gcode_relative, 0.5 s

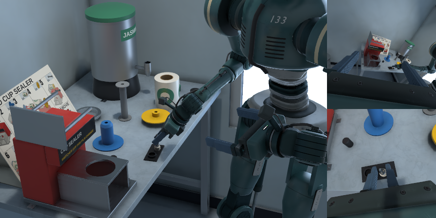R 253 -369 51, 41 -49 -77, -77 -64 0, 22. L 498 270 488, 18 -97 -14, -96 -21 19, 110. Base. Camera 1223 1045 1114, -51 -72 -48, -80 59 -3

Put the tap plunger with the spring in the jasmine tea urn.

T1 G91 G1 X0.2 Y-0.8 Z13.8
